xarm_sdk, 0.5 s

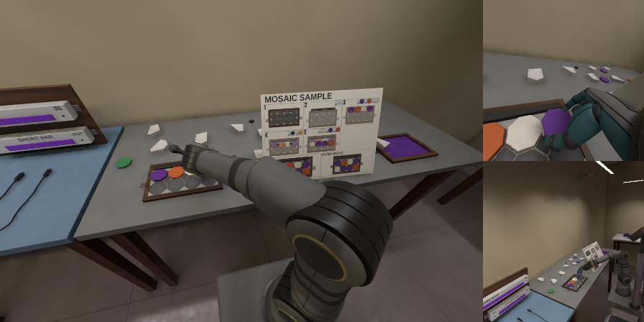R 482 176 901, 33 33 -88, 70 -71 0, 33, tips 12 8 105, 13 69 106, 5 37 53. Base. Head -12 44. Camera 20 142 1345, 70 -15 -69, -21 -98 0
arm.set_servo_cartesian([481.7, 176.5, 901.1, -179.7, -27.8, 44.6])
arm.set_gripper_position(351)
arm.move_thumb(12.5, 7.6, 104.6)
arm.move_index(12.6, 69.5, 105.6)
arm.move_middle(5.4, 37.5, 52.7)
base.move(0.0, 0.0, 0.0)
head.move(-12.1, 43.9)

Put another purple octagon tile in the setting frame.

arm.set_servo_cartesian([497.0, 166.9, 891.2, -180.0, -28.2, 44.7])
arm.set_gripper_position(192)
arm.move_thumb(13.3, 19.9, 103.6)
arm.move_index(13.6, 56.5, 104.5)
arm.move_middle(5.5, 37.5, 52.7)
base.move(0.0, 0.2, 0.0)
